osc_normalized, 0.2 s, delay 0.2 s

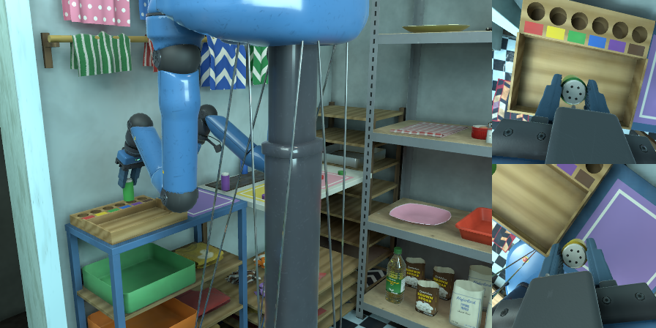R 440 -80 890, 30 30 -91, 70 -71 0, 34. L 470 135 890, 42 0 -91, 0 -100 0, 34. Base. Camera -843 970 1323, 66 -71 -24, -74 -68 -1

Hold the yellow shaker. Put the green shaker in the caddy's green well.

[0.000, 0.000, 0.000, 0.000, 0.000, 0.000, 1.00, 0.000, 0.000, 0.000, 0.000, 0.000, 0.000, 1.00, 0.056, 0.000, 0.000]
